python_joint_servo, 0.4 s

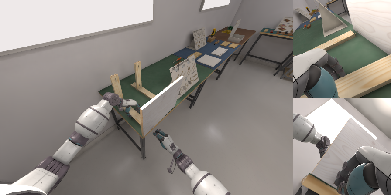R joints -5 30 -30 99 5 36 14, 467 -53 810, 71 61 -35, 28 22 94, 0, tips 21 53 152, 34 62 154, 9 62 153. L joints 29 29 -26 98 54 -69 -15, 630 128 824, -12 -13 -98, -73 68 0, 54, tips 21 -22 153, 33 -96 155, 9 -96 154. Torso joints 556. Base. Head 2 46. Camera 126 4 1537, 69 3 -72, 4 -100 0
right.servo_j([-0.082, 0.529, -0.518, 1.735, 0.090, 0.622, 0.244])
right.gripper.move(0.000)
right.move_thumb(0.021, 0.053, 0.152)
right.move_index(0.034, 0.062, 0.154)
right.move_middle(0.009, 0.062, 0.153)
left.servo_j([0.507, 0.506, -0.450, 1.703, 0.937, -1.196, -0.255])
left.gripper.move(0.054)
left.move_thumb(0.021, -0.022, 0.153)
left.move_index(0.033, -0.096, 0.155)
left.move_middle(0.009, -0.096, 0.154)
torso.move(0.556)
base.move(0.000, 0.000, 0.000)
head.move(0.036, 0.802)

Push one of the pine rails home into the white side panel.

right.servo_j([-0.066, 0.529, -0.536, 1.712, 0.081, 0.646, 0.248])
right.gripper.move(0.001)
right.move_thumb(0.021, 0.051, 0.152)
right.move_index(0.034, 0.063, 0.155)
right.move_middle(0.008, 0.064, 0.154)
left.servo_j([0.507, 0.506, -0.449, 1.702, 0.940, -1.196, -0.258])
left.gripper.move(0.039)
left.move_thumb(0.023, -0.052, 0.146)
left.move_index(0.033, -0.079, 0.152)
left.move_middle(0.009, -0.082, 0.151)
